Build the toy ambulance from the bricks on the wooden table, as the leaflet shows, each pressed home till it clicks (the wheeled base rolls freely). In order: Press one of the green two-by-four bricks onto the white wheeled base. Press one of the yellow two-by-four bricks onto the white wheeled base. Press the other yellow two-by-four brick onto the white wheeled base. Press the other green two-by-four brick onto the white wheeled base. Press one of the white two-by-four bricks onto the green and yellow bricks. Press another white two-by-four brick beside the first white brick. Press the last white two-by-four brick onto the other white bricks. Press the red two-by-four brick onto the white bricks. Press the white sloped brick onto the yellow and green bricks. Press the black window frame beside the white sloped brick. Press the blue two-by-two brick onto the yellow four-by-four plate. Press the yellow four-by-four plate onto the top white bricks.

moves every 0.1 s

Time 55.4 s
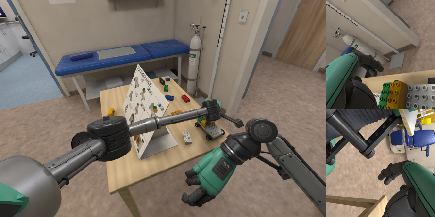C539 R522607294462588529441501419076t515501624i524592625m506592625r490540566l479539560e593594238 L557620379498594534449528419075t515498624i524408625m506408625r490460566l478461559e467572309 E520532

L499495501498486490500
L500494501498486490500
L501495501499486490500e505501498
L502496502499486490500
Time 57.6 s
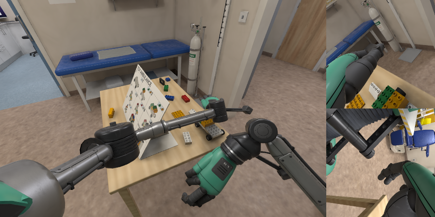C539 R522607294462588529441501419076t515501624i524592625m506592625r490540566l479539560e593594238 L558617380513594532491533406017t558401580i522373612m504366616r483365606l460384592e472575306 E520532

Lt471544502i498570505m502575454r507587459l517575477
Lt472538494i501540497m502533458r506549448l514555461
Lt480525495i501512498l509519465
Lt491511498i500502500m501502493l503502486
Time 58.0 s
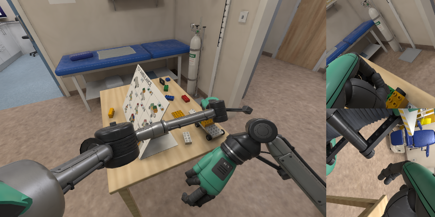C539 R522607294462588529441501419076t515501624i524592625m506592625r490540566l479539560e593594238 L558617380513594532491533406000t527452584i517449625m506456579r490460570l477461567e472575306 E520532

Lt496503498r500500497l501501494
L500504500t498502499i500502499m500500497l500500496
L500511500t498501497i500502499r500500499
L500516500t498501498
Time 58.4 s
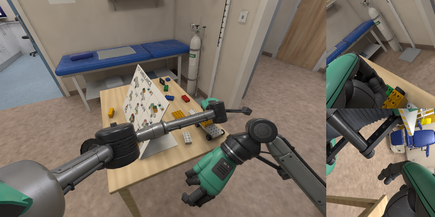C539 R522607294462588529441501419076t515501624i524592625m506592625r490540566l479539560e593594238 L558619380513594532491533406000t522456582i517452624m506456575r490460567l478461560e472575305 E520532

L500516500
L500513500499500500500
L500510500
L500507500
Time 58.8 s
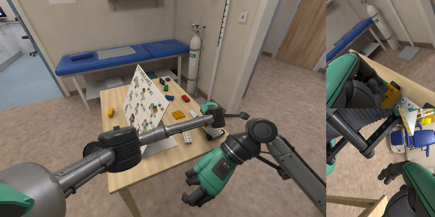C539 R522607294462588529441501419076t515501624i524592625m506592625r490540566l479539560e593594238 L558625381513594531491532406000t521456580i517452624m506456575r490460566l478461560e474577304 E520532

L500506499
L500506499
L500506500
L500507500i499497501
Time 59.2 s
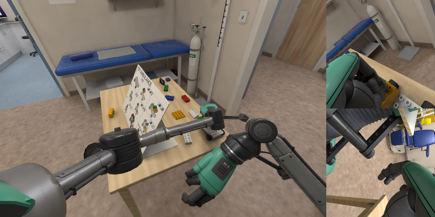C539 R522607294462588529441501419076t515501624i524592625m506592625r490540566l479539560e594594238 L558627381513594532491533406000t521456580i517452624m506456575r490460566l478461560e474577304 E520532

L500509500
L500511500
L500512500i500498501
hold
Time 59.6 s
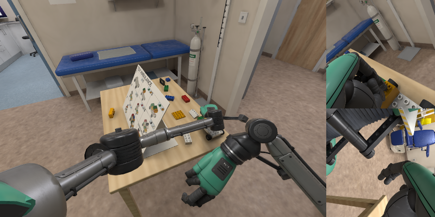C539 R522607294462588529441501419076t515501624i524592625m506592625r490540566l479539560e594594239 L559627381513594532491534406000t521456580i517450625m506456575r490460566l478461560e475578304 E520532

L500512500i500501500
L500509501i501504499
L500503500i501506498
L500498500i501506498
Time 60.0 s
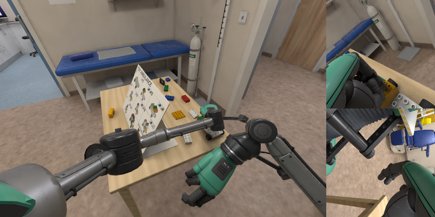C539 R522607294462588529441501419076t515501624i524592625m506592625r490540566l479539560e594594239 L558627381513594532491533406000t521456580i517450625m506456575r490460566l478461560e474578304 E520532

L499493501
L499487501i501504499
L500481500i500499500e496492506
L500479499
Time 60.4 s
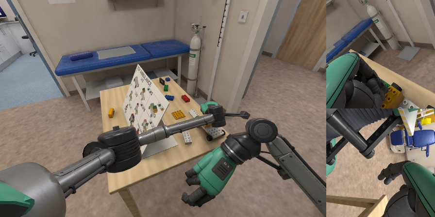C539 R522607294462588529441501419076t515501624i524592625m506592625r490540566l479539560e594594238 L558623380513594531491533406000t521456580i518455624m506456575r490460566l478461560e473576305 E520532

L500478500
L500483500
hold
hold
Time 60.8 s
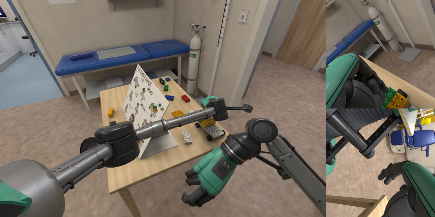C539 R522607294462588529441501419076t515501624i524592625m506592625r490540566l479539560e593594238 L558616380513594531491533406000t521457580i518455623m506456575r490460566l478461560e472574306 E520532

hold
L493507495
L485515491
L482519491500499500500
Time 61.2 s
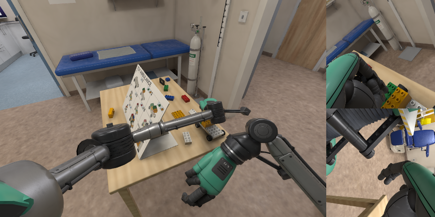C539 R521607294461588529441501419076t515501624i524592625m506592625r490540566l479539560e593594238 L555619379513594531491532406000t521457580i518455623m506456575r490460566l478461560e468577306 E520532

L485517493501499500500
L492515495
L497512497500499500500
L500509499
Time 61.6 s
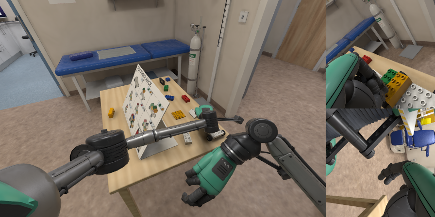C539 R522607294462588529441501419076t515501624i524592625m506592625r490540566l479539560e593594238 L551625376512594532492533406000t521457580i518455623m506456575r490460566l478461560e464580305 E520532

L500507500
L499506500
L499506500i499497501
L499508500
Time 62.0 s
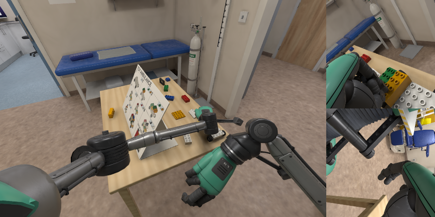C539 R522607294462588529441501419076t515501624i524592625m506592625r490540566l479539560e594594239 L551627377512594533492534406000t521457580i518455624m506456575r490460566l478461560e465581304 E520532

L499510499i499496501
L499512500i499496501
L499514500i499496501
L500514500i499497501
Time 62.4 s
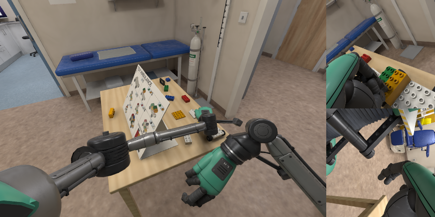C539 R522607294462588529441501419076t515501624i524592625m506592625r490540566l479539560e594594239 L551628377513593533493534406000t521456580i517453624m506456575r490460566l478461560e465581304 E520532

L500516500i499497501
Li499497501
Li499496501
L500510501e501498501
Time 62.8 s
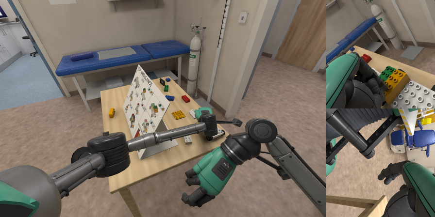C539 R522607294462588529441501419076t515501624i524592625m506592625r490540566l479539560e594594239 L551628378513593534493535407000t521456580i517450625m506456575r490460566l478461560e466582305 E520532

L501504500
L501497501
L501491500
L500484500
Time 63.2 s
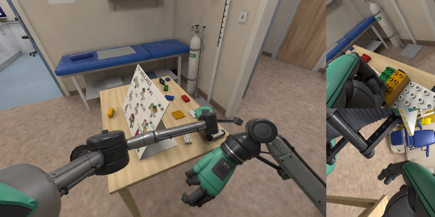C539 R522607294462588529441501419076t515501624i524592625m506592625r490540566l479539560e593594238 L551627376512594532493533406000t521456580i517452625m506456575r490460566l478461560e464580304 E520532

L500480500i500499500
L500478500i500501500
L499479500i500499500
L499486500i500498501
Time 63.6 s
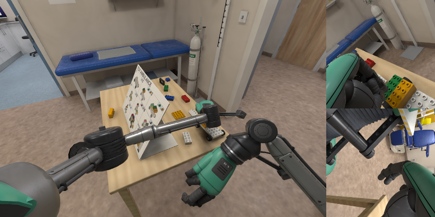C539 R522607294462588529441501419076t515501624i524592625m506592625r490540566l479539560e593594238 L551618377512594532493533406000t521456580i517453624m506456575r490460566l478461560e463578306 E520532

L500495500i500499500
hold
hold
L508507503i500502500
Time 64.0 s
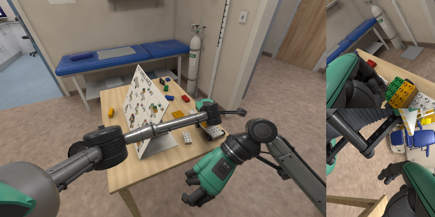C539 R522607294462588529441501419076t515501624i524592625m506592625r490540566l479539560e593594238 L551616377512594532493533406000t521456580i517452624m506456575r490460566l478461560e463578306 E520532

L515515507
L518518507
L515517506i500499500
L509514504
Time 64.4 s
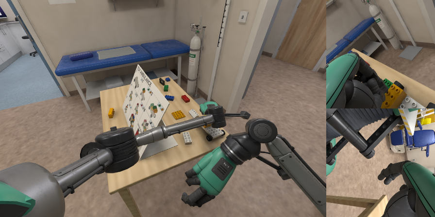C539 R522607294462588529441501419076t515501624i524592625m506592625r490540566l479539560e593594238 L557623379512594532492533406000t521456580i517454624m506456575r490460566l478461560e472577304 E520532

L503511502e506498499
L500509500
L500507500
L500506500
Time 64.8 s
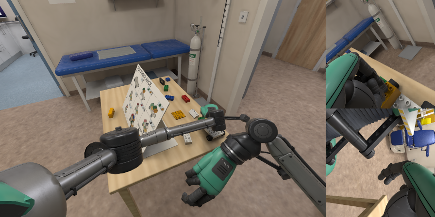C539 R522607294462588529441501419076t515501624i524592625m506592625r490540566l479539560e594594238 L558627380512594532492533406000t521456580i517452624m506456575r490460566l478461560e475577303 E520532

L500505499i499496502
L500507499
L500509500i499497501
L500511500i500501500
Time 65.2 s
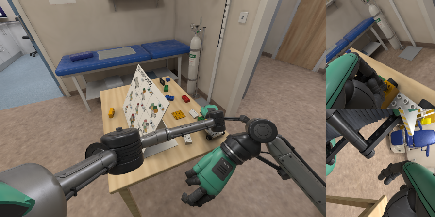C539 R522607294462588529441501419076t515501624i524592625m506592625r490540566l479539560e594594239 L559628380512594533493534406000t521456580i517449626m506456575r490460566l478461560e475577304 E520532

L500513500
L500515500
L500517500i501505498
L500519501i501506498
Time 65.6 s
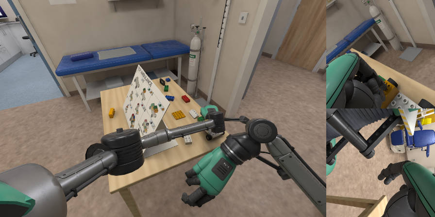C539 R522607294462588529441501419076t515501624i524592625m506592625r490540566l479539560e594594239 L559628381513593534493535407000t521456580i517449625m506456575r490460566l478461560e476578304 E520532

L500521501i501506498
Li501505498
L499520501
L499514501
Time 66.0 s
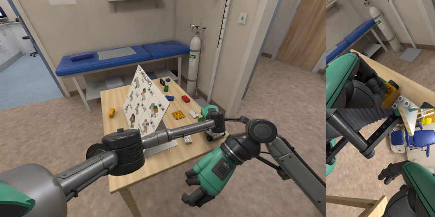C539 R522607295462588530441501419076t515501624i524592625m506592625r490540566l479539560e594594240 L560628381513593534493535407000t521456580i517454624m506456575r490460566l478461560e476578304 E520532

L498507501i500501500
L498500501
L498493501
L499485500
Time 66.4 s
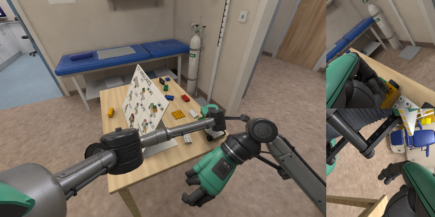C539 R522607294462588529441501419076t515501624i524592625m506592625r490540566l479539560e593594238 L558627380512594532492533406000t521456580i518455624m506456575r490460566l478461560e474577303 E520532

L499479499i500499500
L500478499i500498501
L500479500
L500486501i500498501
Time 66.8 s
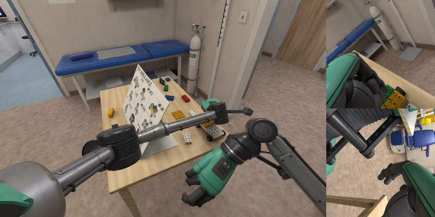C539 R522607294462588529441501419076t515501624i524592625m506592625r490540566l479539560e593594238 L558619380512594532493533406000t521456580i518455624m506456575r490460566l478461560e473576305 E520532

Li499498501
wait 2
Lt500499502i500496501
Lt499501515i498482504m499500511
Lt497517537i500467505m499486534
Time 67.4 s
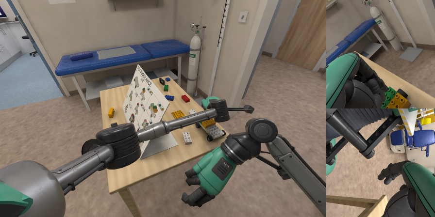C539 R522607294462588529441501419076t515501624i524592625m506592625r490540566l479539560e593594238 L558616380512594532493533406000t521456584i517450625m506457577r490460566l478461560e473575305 E520532

Lt494545542i504453502m499464547l501500500
Lt496551528i505457497m500442538
Lt498539508i504476497m501457519
Lt500519497i504486496m501473501
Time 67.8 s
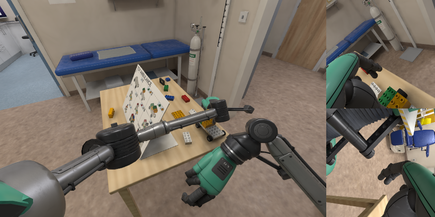C539 R522607294462588529441501419076t515501624i524592625m506592625r490540566l479539560e593594238 L558616380512594532493533406086t516504625i521402627m505406627r490460566l478461560e473575305 E520532

Lt500508498m501488499
hold
hold
hold
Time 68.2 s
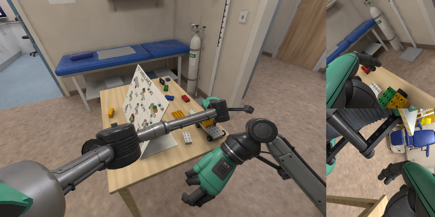C539 R522607294462588529441501419076t515501624i524592625m506592625r490540566l479539560e593594238 L558616380512594532493533406096t516512623i524395624m506394626r490460566l478461560e473575305 E520532

L496487501499500501500t499495501i500509501m500506499e495493506
L491473502t499489501m500511499e491489509
L487460503499499502500t500492501i500508501m500511500e489486510
L485453503498498503500t500494500i500504500m500506500e490483511
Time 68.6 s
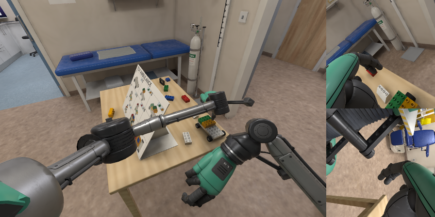C539 R522607294461588529441501419076t515501624i524592625m506592625r490540566l479539560e593594238 L555607381511594531493532406085t515503624i524403625m506404625r490460566l478461560e469572308 E520532

L484449504497498503500t500497501i500504501l500500499
L484448504497498503500t500491501i500506501m500504500r500499498l501499498
L482447505497498503500t500499500i500501500m500500501r500499500l501500500
L480448504497498503500i500499499m500499500
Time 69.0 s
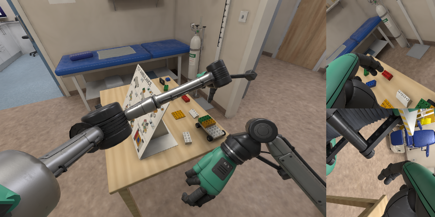C539 R522607294462588529441501419076t515501624i524592625m506592625r490540566l479539560e593594238 L549587382506596528494528404075t515498625i524408626m506407625r490460565l479461559e466563313 E520532

L475451506498498503500m500498500r500500501l500500501e490476509
L469456508498499503500
L460465510497499503500i500499500
L453475511497498503500
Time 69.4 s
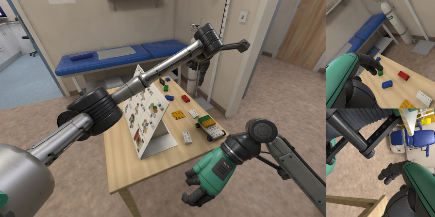C539 R522607294461588529441501419076t515501624i524592625m506592625r490540566l479539560e593594238 L535566385501597524495524403080t515500624i524406625m506406625r490459566l479461560e460555316 E520532

L449485512497498503500
L448491513497498503500
L447495515497498503500e467496500
L447496516497498503500
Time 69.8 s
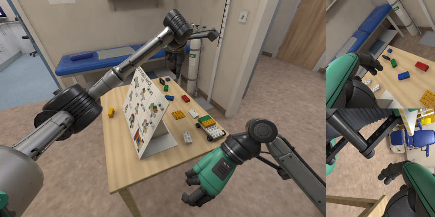C539 R522607294461588529441501419076t515501624i524592625m506592625r490540566l479539560e593594238 L512561391497598520497520402080t515500624i524406625m506406625r490459566l479461560e446554317 E520532

L448498517498498503500
L448499518498498503500
L448499520497498503500
L449499521497498503500
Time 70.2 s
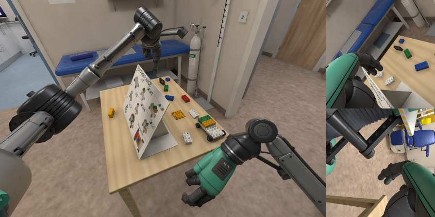C539 R522607294462588529441501419076t515501624i524592625m506592625r490540566l479539560e593594238 L492561397492598517499517401080t515500624i524406625m506406625r490459566l479461560e435553315 E520532

L449501520497498503500e481494496
L448503519498498502500e480494495
L448506517498498502500e480496494
L449510515498498503500
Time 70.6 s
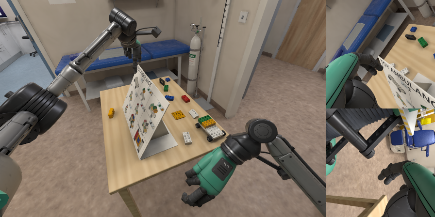C539 R522607294462588529441501419076t515501624i524592625m506592625r490540566l479539560e593594238 L467562406488599512501512401080t515500624i524406625m506406625r490459566l479461560e427551313 E520532

L449516513497498503500
L450520511497498502500
L451524508498498502500
L453527506498499503500
